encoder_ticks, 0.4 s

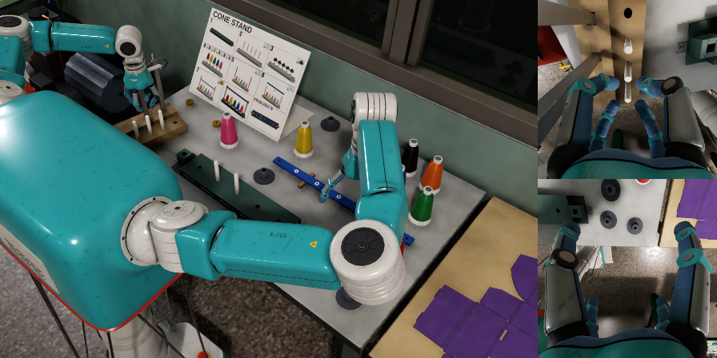R joints 80 95 -64 112 -72 96 -7, 378 -417 341, -1 0 -100, -72 -69 1, 126, tips 0 -73 123, 72 0 123, 0 72 123, -72 0 123. L joints 61 73 -67 104 -94 79 -16, 446 363 152, 1 0 -100, 50 -86 1, 32, tips 0 23 123, 22 0 123, 0 -23 123, -23 0 124. Torso joints 502. Base. Camera -266 -723 1116, 53 44 -72, 63 -77 -1
2955,3134,1322,3322,1234,3136,1965,126,0,-73,123,72,0,123,0,72,123,-72,0,123,2744,2879,1287,3229,978,2952,1866,32,0,23,123,22,0,123,0,-23,123,-23,0,124,502,0,0,2048

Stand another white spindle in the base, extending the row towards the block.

2955,3133,1322,3322,1234,3137,1965,126,0,-73,123,72,0,123,0,72,123,-72,0,123,2725,2863,1277,3216,956,2932,1866,22,0,18,123,17,0,123,0,-17,123,-17,0,124,502,0,0,2048
